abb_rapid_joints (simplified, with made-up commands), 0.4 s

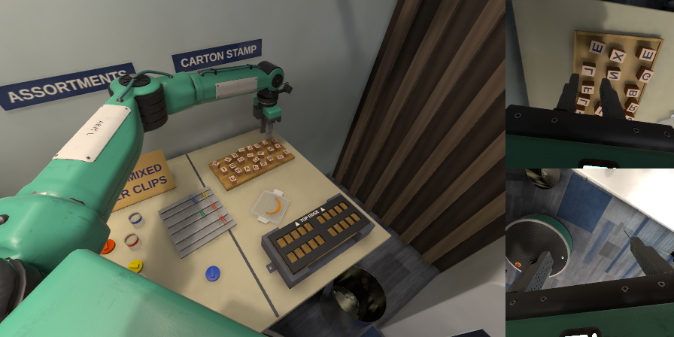R joints 31 124 -22 117 121 -88 11, 346 -531 307, 0 0 -100, 0 -100 0, 110. L joints 90 26 -97 59 93 -84 -8, 761 229 73, 0 1 -100, -65 -76 -1, 30. Torso joints 466. Base. Head 22 45. Camera 129 29 559, 65 26 -71, 37 -93 0
T_ROB_R: MoveAbsJ [30.6,123.6,-22.0,117.4,121.2,-87.7,11.5], v10, fine, tool0;
T_ROB_R: g_MoveTo 110.0;
T_ROB_L: MoveAbsJ [89.9,26.4,-97.1,59.2,93.2,-83.7,-8.1], v10, fine, tool0;
T_ROB_L: g_MoveTo 30.0;
Set_torso [465.9];
Set_base [0.0,0.0,0.0];
Set_head [21.6,45.4];

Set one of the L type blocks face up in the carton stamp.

T_ROB_R: MoveAbsJ [30.5,123.6,-21.9,117.3,121.2,-87.8,11.5], v10, fine, tool0;
T_ROB_L: MoveAbsJ [88.8,26.3,-97.1,58.9,92.7,-82.9,-8.3], v20, fine, tool0;
Set_base [0.2,0.0,0.0];
Set_head [21.5,45.4];
